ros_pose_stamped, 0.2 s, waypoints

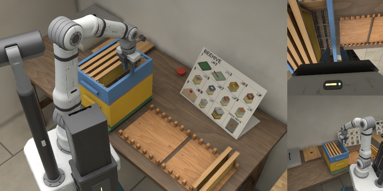R 200 -350 333, 0 0 -100, -95 -30 0, 32. Base. Camera -960 233 1552, 59 -34 -73, -49 -87 0
pose: {position: {x: 0.2000, y: -0.3501, z: 0.3335}, orientation: {x: -0.807, y: 0.591, z: 0.001, w: 0.002}}
gripper: {position: 0.0321}
base: {forward: 0.0000, left: 0.0000, turn_left: 0.000}

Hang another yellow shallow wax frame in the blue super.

pose: {position: {x: 0.0995, y: -0.3700, z: 0.3079}, orientation: {x: -0.804, y: 0.594, z: 0.000, w: -0.001}}
base: {forward: 0.0005, left: 0.0000, turn_left: 0.000}
